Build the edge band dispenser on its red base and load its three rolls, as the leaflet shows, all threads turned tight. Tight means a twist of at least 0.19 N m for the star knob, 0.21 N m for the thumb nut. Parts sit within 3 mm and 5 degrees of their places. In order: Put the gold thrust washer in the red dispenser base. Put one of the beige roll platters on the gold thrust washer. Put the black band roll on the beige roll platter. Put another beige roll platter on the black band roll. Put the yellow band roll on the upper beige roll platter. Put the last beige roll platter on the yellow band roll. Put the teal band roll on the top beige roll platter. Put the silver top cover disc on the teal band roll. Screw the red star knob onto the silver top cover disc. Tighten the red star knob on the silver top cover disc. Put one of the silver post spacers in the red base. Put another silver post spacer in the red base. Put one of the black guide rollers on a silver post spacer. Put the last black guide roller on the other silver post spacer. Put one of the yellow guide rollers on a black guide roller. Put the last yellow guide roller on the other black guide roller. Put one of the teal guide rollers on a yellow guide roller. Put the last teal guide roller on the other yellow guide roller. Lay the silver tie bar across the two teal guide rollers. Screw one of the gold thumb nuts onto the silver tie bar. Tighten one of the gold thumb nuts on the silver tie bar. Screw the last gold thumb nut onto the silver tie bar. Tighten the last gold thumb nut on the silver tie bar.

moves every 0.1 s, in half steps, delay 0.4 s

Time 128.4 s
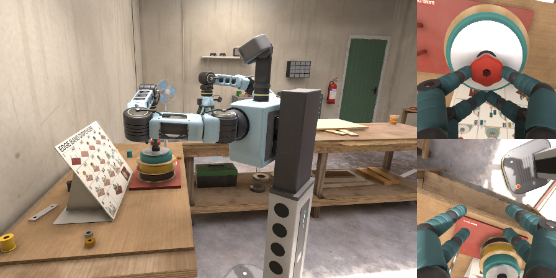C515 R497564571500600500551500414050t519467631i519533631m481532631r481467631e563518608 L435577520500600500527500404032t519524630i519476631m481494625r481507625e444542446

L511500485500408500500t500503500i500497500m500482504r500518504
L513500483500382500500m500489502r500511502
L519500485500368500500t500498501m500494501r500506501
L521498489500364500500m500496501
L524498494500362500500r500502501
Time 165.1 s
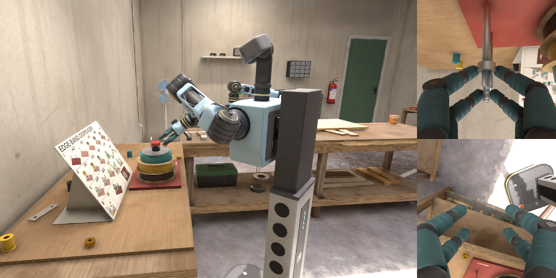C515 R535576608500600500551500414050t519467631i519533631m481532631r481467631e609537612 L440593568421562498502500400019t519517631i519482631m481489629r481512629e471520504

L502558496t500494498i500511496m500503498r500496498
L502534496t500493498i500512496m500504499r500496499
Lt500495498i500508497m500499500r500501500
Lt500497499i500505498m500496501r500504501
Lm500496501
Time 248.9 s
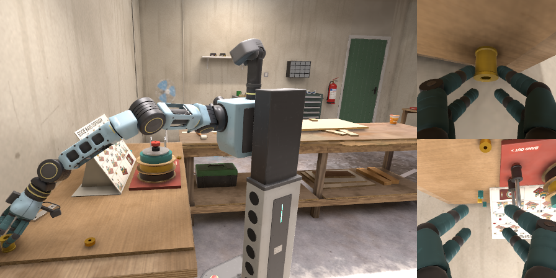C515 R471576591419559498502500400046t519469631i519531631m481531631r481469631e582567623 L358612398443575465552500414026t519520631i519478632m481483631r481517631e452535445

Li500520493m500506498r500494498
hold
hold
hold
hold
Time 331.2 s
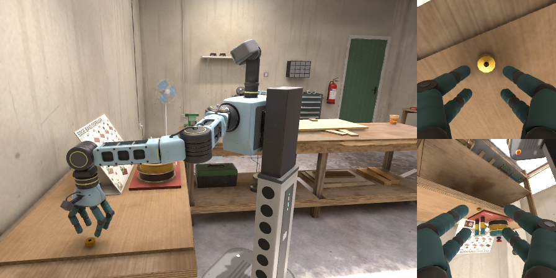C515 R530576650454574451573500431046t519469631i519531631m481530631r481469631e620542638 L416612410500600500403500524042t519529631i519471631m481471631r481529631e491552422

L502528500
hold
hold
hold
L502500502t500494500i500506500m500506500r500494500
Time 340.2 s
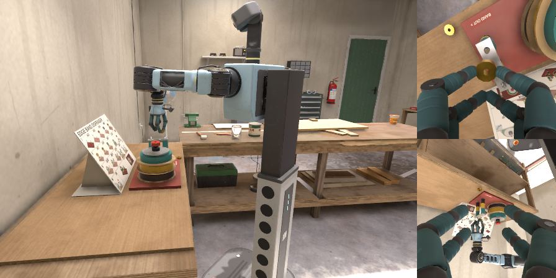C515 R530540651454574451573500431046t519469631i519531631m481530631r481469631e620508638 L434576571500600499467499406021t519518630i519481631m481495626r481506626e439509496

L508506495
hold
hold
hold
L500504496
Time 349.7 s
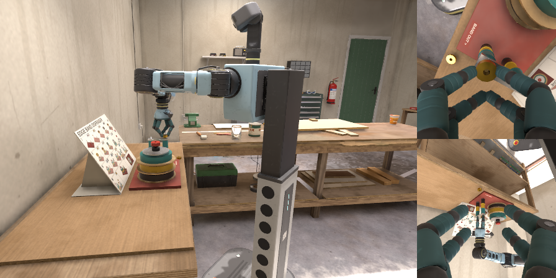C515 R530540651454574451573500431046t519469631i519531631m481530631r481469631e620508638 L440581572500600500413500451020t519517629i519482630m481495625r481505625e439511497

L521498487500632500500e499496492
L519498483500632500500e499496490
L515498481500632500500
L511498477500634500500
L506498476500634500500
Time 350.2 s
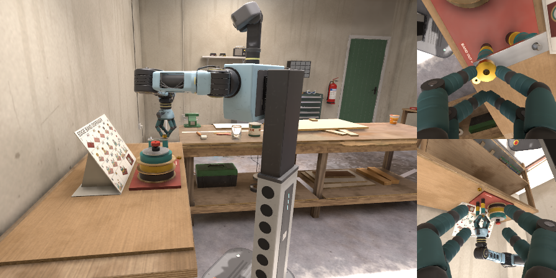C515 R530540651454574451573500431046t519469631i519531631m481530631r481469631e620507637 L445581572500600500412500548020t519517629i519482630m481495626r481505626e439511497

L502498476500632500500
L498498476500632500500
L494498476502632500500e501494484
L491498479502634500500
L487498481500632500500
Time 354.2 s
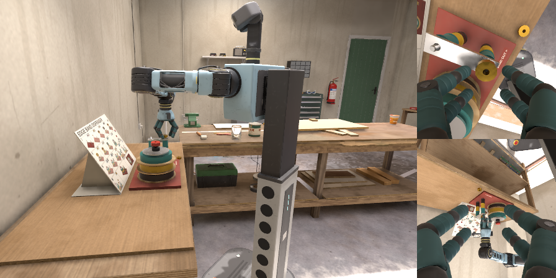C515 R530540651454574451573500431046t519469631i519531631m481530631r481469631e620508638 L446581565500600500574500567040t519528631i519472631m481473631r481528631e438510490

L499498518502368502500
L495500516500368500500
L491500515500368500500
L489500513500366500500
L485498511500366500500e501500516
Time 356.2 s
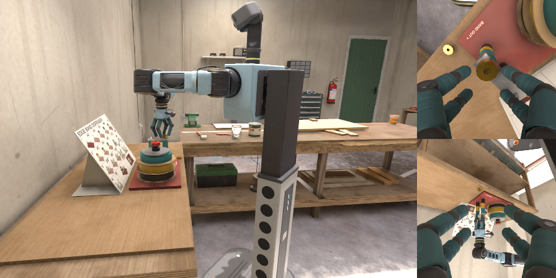C515 R530540651454574451573500431046t519469631i519531631m481530631r481469631e620508637 L439581571500600499441499419040t519528631i519472631m481472631r481528631e439512496

L502498498500512500500t500500499i500504500m500504500r500495500
L506498502502534500500t500501499i500499500m500504500r500496500e498496506
L508500505502560500500t500486495i500519493m500516494r500484494
L514500505500590500500t500473488i500535481m500532482r500468482
L516498505500614500500t500465481i500545468m500539470r500461470
L520498505500628500500t500467481m500530475r500470475
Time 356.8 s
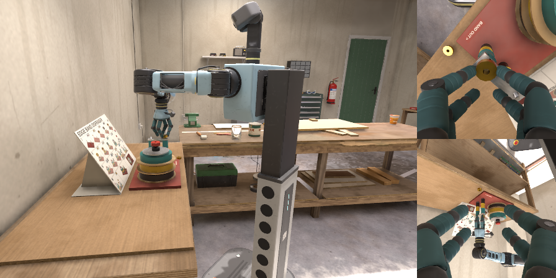C515 R530540651454574451573500431046t519469631i519531631m481530631r481469631e620508638 L439581571500600499437499422024t519520631i519480632m481483631r481516631e439512496

L524498500500632500500i500545467m500530476r500470475
L524498496502632500500r500470476e498496502
L524498492502632500500e500494498
L521498487500632500500e500496494
L519498483500632500500e499498492
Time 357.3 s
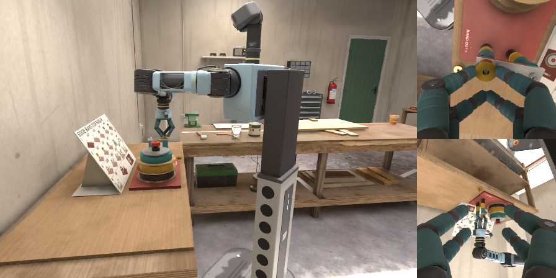C515 R530540651454574451573500431046t519469631i519531631m481530631r481469631e620508637 L442581573500600500401500488020t519517630i519481631m481495626r481505626e439512498

L515498479500634500500e499498488
L513498477500634500500e499498484
L506498476500632500500e499496484
L502498476500632500500
L498498476500632500500
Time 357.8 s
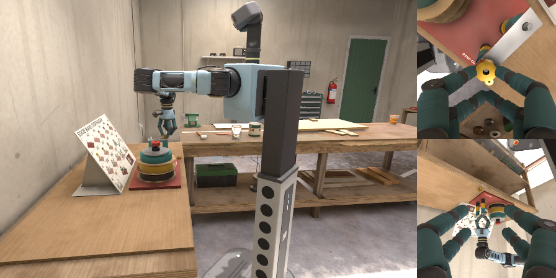C515 R530540651454574451573500431046t519469631i519531631m481530631r481469631e620507637 L446581571500600500438500578020t519517630i519481631m481495626r481505626e439511496

L494498476500632500500
L489498479500632500500
L487498481500634500500
L483498483500634500500
L481498487500634500500e499498492
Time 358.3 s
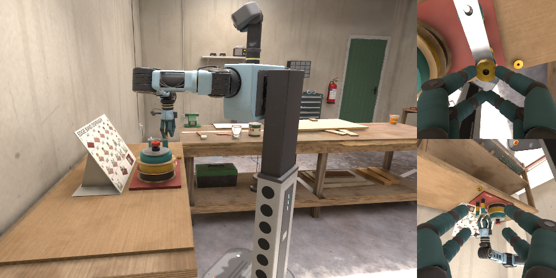C515 R530540651454574451573500431046t519469631i519531631m481530631r481469631e620508637 L447581567500600500535500594020t519517630i519481631m481495626r481505626e439510492

L479498491500632498500e502494498
L478498497500632498500e500494500
L478498501502632500500e500496504
L480498505502634500500
L483498509502634500500
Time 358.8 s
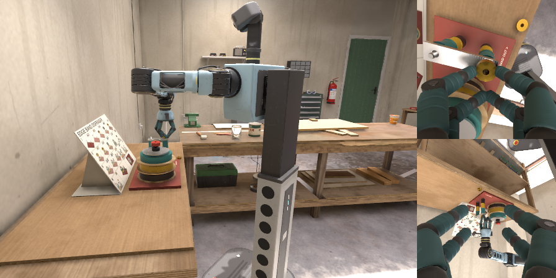C515 R530540651454574451573500431046t519469631i519531631m481530631r481469631e620507638 L444581564500600500598500519020t519517630i519481631m481495626r481505626e438510489

L485498513500632500500
L489498515500620500500
L493498514500604500500
L497498508500568500500
hold
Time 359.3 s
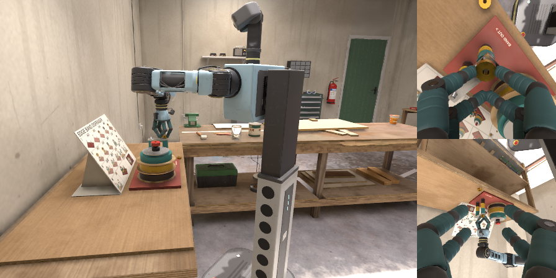C515 R530540651454574451573500431046t519469631i519531631m481530631r481469631e620508638 L439581565500600500568499427020t519517630i519481631m481495626r481505626e438510490

L500498500500510500500
hold
hold
L502498498500496500500t500475488i501537477m500524483r500476483
L502498498500494500500t500491497i500514495m500509495r500491495
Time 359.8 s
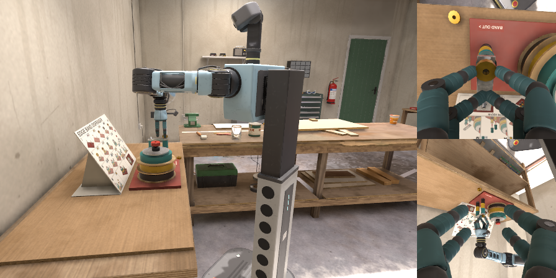C515 R530540651454574451573500431046t519469631i519531631m481530631r481469631e620508638 L438581567500600499516499401020t519517630i519481631m481495626r481505626e439511493

L502498498500492500500t500501500i500499500m500499500r500501500
L502498496500488500500t500503500i500497500m500497500r500503500
L501498492500466500500t500504500i500495500m500496500r500504500
L503500488500440500500t500510500i500489500m500485503r500516503
L507500484500408500500t500510500i500493500m500483504r500517504e499498490
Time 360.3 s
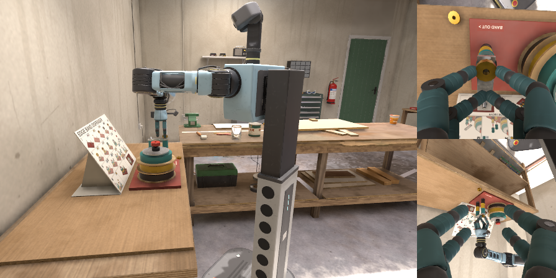C515 R530540651454574451573500431046t519469631i519531631m481530631r481469631e620508638 L438581567500600499518499402022t519519631i519480631m481494627r481506627e439511493

L513500481500386500500t500505500i500496500m500485503r500515503e501494488
L517498483500374500500m500490502r500509502e499496488
L519500485500370500500t500498500r500505501e499500490
L519498491500368500500r500503500e501500490
L520500493500366500500t500499500m500498500r500502500e500502496
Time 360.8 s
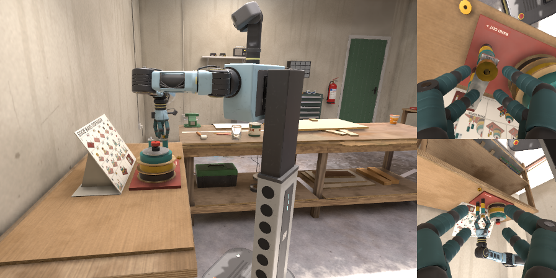C515 R530540651454574451573500431046t519469631i519531631m481530631r481469631e620507638 L439581565500600499563499423042t519530631i519471631m481478630r481522630e438510491

L522500499500366500500
L522498503500366500500
L520498507500368500500
L519500509500368500500e503498514
L515500511500368500500e499498518
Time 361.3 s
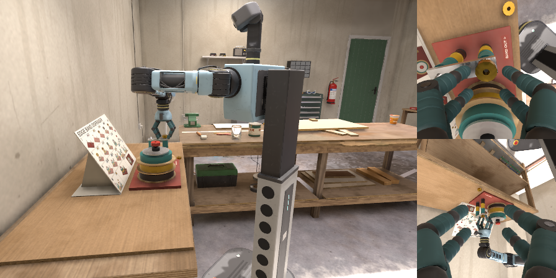C515 R530540651454574451573500431046t519469631i519531631m481530631r481469631e620508638 L443581564501600500599499513040t519528631i519471631m481472631r481527631e438510489

L511500515500366502500e501496520
L507498518500366502500
L503500518500366500500
L499498518500368500500
L495500516500368500500
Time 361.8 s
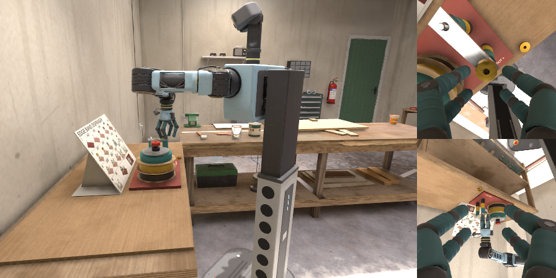C515 R530540651454574451573500431046t519469631i519531631m481530631r481469631e620507638 L447581566500600500541500591040t519528631i519471631m481472631r481528631e439510492

L491500515500368500500
L487498513500368500500e499500518
L485498511500366502500e501496514
L482498507500366502500e501496512
L480498503500368502500e500500506
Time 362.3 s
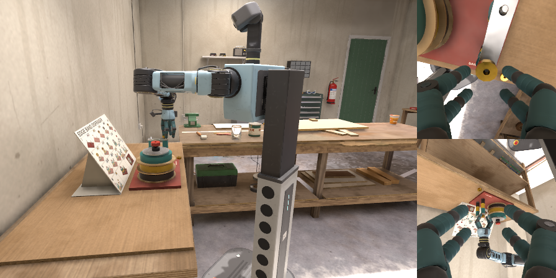C515 R530540651454574451573500431046t519469631i519531631m481530631r481469631e620508638 L446582571500600500444500583040t519528631i519471631m481472631r481528631e439511496

L480500499500368500500e500500502
L480500493500368500500
L481500489500368500500
L483498487500378500500
L487498487500396502500
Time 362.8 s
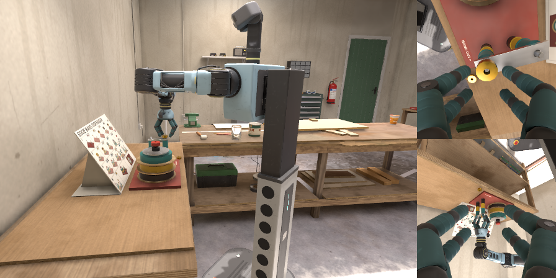C515 R530540651454574451573500431046t519469631i519531631m481530631r481469631e620507638 L442581573500600500400500495040t519528631i519471631m481472631r481528631e439511498

L491498491500432502500
hold
L500500496
hold
hold
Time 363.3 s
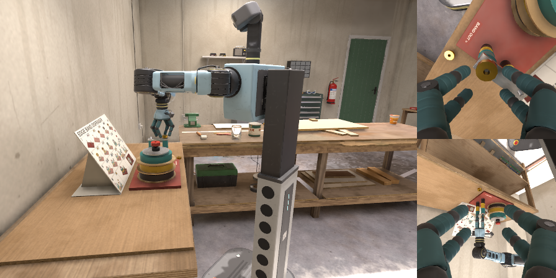C515 R530540651454574451573500431046t519469631i519531631m481530631r481469631e620507637 L439581571500600499438499422040t519528631i519471631m481472631r481528631e439511496

L502498498502502500500t500494500i500506500m500506500r500494500
L502498498502504500500t500488500i500512500m500512500r500488500
L502498498500506500500t500488500i500512500r500488500
L502500498500512500500t500497499i500505499m500504499r500495499
L504500502500534500500t500488495i500518492m500517493r500483492
L508500505500560500500t500477488i500535480m500532481r500468481
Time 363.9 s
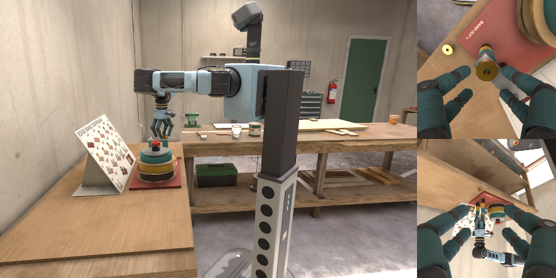C515 R530540651454574451573500431046t519469631i519531631m481530631r481469631e620507638 L439581571499600500441499419035t519525631i519474631m481474631r481525631e439511496

L512498507500590500500t500470483i500543470m500538473r500462473
L516498507500614500500i500542471m500527480r500473480
L520498505500628500500t500469483i500544469m500529479r500472479e501496508
L522498501500632500500e500494506
L524498496500632500500e498496502
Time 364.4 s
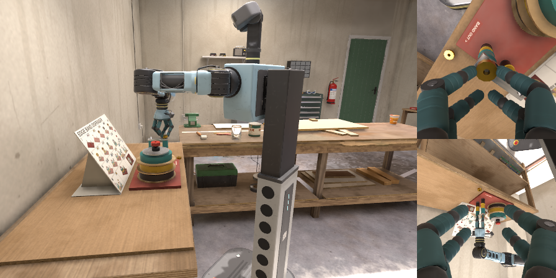C515 R530540651454574451573500431046t519469631i519531631m481530631r481469631e620507637 L439582572499600500422499437021t519518630i519482630m481494625r481505625e439512497

L522498493500632500500e500498498
L521498487500632500500e500500494
L519498483500632500500e497500490
L515498481500634500500e499498486
L511498477500634500500e499498484
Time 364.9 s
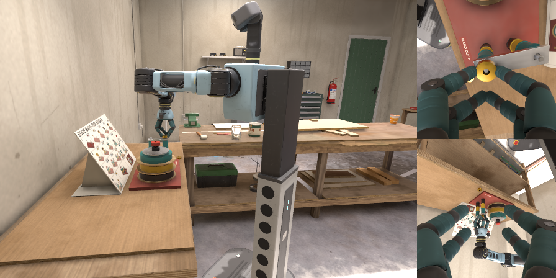C515 R530540651454574451573500431046t519469631i519531631m481530631r481469631e620507637 L444582573499600500404499529020t519517630i519482630m481495626r481504625e439511497

L506498476500632500500e499498480
L502498476500632500500e499498480
L498498476500632500500e499498480
L494498476500634500500e499498482
L489498479500634500500e501496484
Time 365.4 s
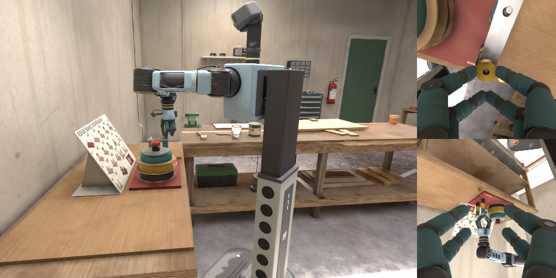C515 R530540651454574451573500431046t519469631i519531631m481530631r481469631e620507637 L447582570500600500475499597020t519517630i519482630m481495626r481504625e439511494

L487498481500632500500
L483498485500632500500
L481498487500632500500
L480498493500634500500
L480498497502634500500
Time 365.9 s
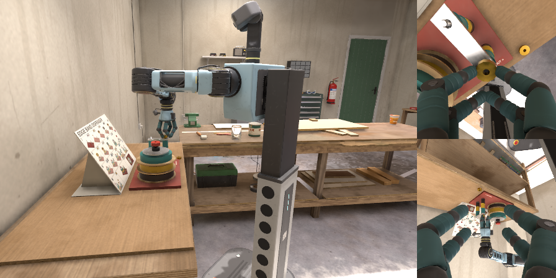C515 R530540651454574451573500431046t519469631i519531631m481530631r481469631e620507637 L446582565500600500569500572020t519517630i519482630m481495626r481504625e438510490

L480498501502634498500
L480498505500632498500e499498510
L483498509500632500500e501496516
L485498513500632500500e501494518
L489498515502622500500
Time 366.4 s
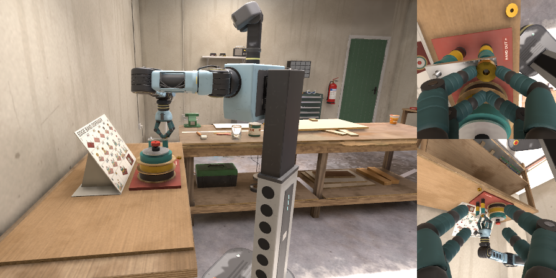C515 R530540651454574451573500431046t519469631i519531631m481530631r481469631e620507638 L442582564500600500598500479020t519517630i519481630m481495626r481504625e438511489

L493498514502604500500
L497498508500568500500
hold
L500498500500510500500
hold
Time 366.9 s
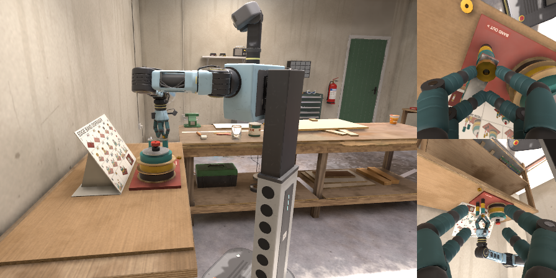C515 R530540651454574451573500431046t519469631i519531631m481530631r481469631e620508638 L438582566500600499537499407020t519518630i519482630m481495626r481504625e439511492

hold
L502498498500498500500t499477489i501536479m500523485r500478485
L502498498500494500500t500492497i500514495m500508496r500492496
L502498498500492500500t500501500i500499500m500499500r500501500
L502498496500488500500t500503500i500497500m500497500r500503500
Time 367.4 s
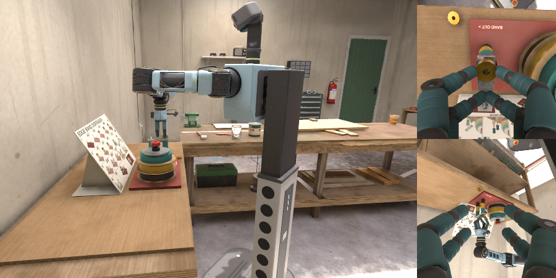C515 R530540651454574451573500431046t519469631i519531631m481530631r481469631e620508638 L438582567500600499516499401020t519517630i519482630m481495626r481504625e439511493

L501498492500468500500t500504500i500495500m500496500r500504500
L503498488500440500500t500509500i500491500m500486502r500515503
L507498484500408500500t500509501i500493500m500484504r500517504
L513500481500386500500t500504501m500485504r500516504
L517500483500374500500i500499500m500490502e499498488
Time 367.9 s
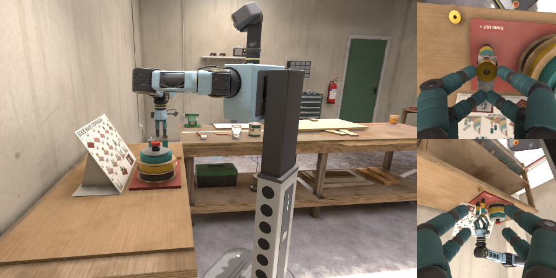C515 R530540651454574451573500431046t519469631i519531631m481530631r481469631e620508638 L438582567500600499522499402026t519521630i519479631m481492627r481507626e439511492

L517500485500370500500m500494501r500506501e501494492
L519500489500368500500r500503501
L522500493500366500500
L522498497500366500500
L522498501500366500500r500501500
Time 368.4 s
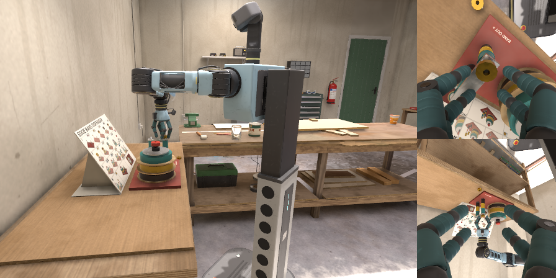C515 R530540651454574451573500431046t519469631i519531631m481530631r481469631e620507637 L440582564500600500583500445040t519528631i519472631m481475630r481525630e438510489

L520498507500368500500e501500510
L519500511500368500500e501496518
L515500513500368500500
L511500515500366500500
L507498518500366500500
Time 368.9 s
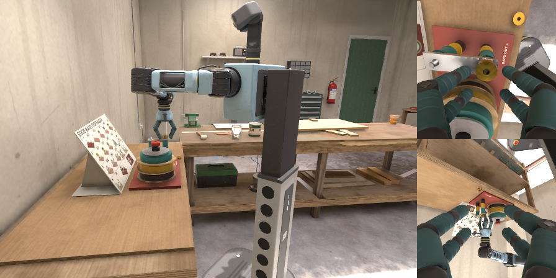C515 R530540651454574451573500431046t519469631i519531631m481530631r481469631e620507638 L445582564500600500591500542040t519528631i519472631m481472631r481528631e438511489

L503498518500366500500
L499500518500368500500
L495500516500368500500
L491500515500368502500e501500518
L487498513500368502500e501496518
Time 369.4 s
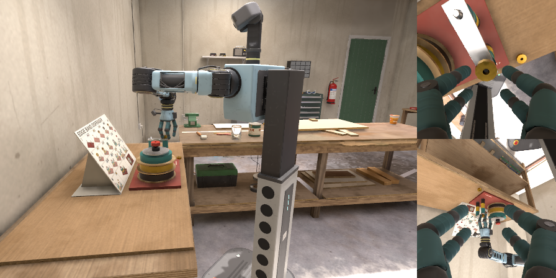C515 R530540651454574451573500431046t519469631i519531631m481530631r481469631e620508638 L447582568500600500511500599040t519528631i519472631m481472631r481528631e439511493

L485498511500366502500e501496514
L482498507500366500500e501500510
L480500503500368500500e500500506
L478500499500368500500
L480500493500368500500
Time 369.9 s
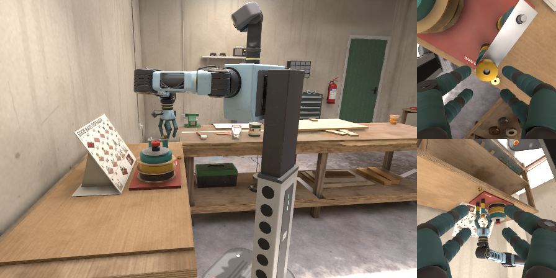C515 R530540651454574451573500431046t519469631i519531631m481530631r481469631e620507637 L445582572500600500421500562040t519528631i519472631m481472631r481528631e439511497

L481498489500368502500
L483498487500378502500
L487498487500396500500
L493500490500432500500
hold
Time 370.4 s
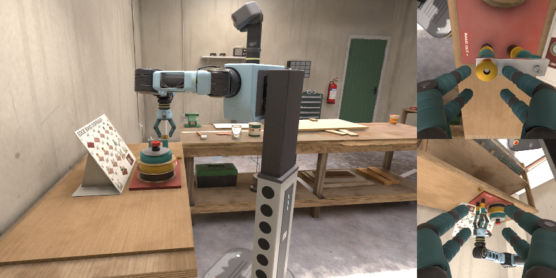C515 R530540651454574451573500431046t519469631i519531631m481530631r481469631e620507637 L441582573500600499406500465040t519528631i519472631m481472631r481528631e439511497

L500500496
hold
hold
L500498496502502500500t500488500i500511500m500511500r500488500
L500498498502504500500
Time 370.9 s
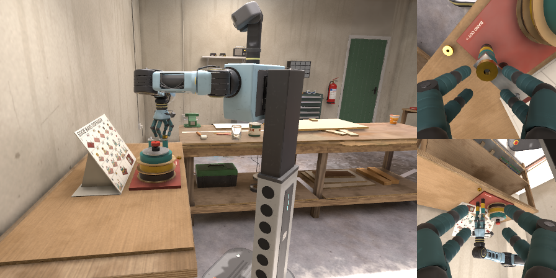C515 R530540651454574451573500431046t519469631i519531631m481530631r481469631e620507637 L439582571500600499441499419040t519528631i519472631m481472631r481528631e439512496

L502498498500506500500t500489500i500511500m500511500r500488500
L502500500500512500500t500497499i500505499m500505499r500495499
L506500502500534500500t500485493i500522490m500520491r500480490
L508500503500560500500t500474485i500537477m500534478r500466478
L514500505500590500500t500470482i500543470m500536473r500464473
L518498507500614500500i500542471m500527480r500473480e501494512
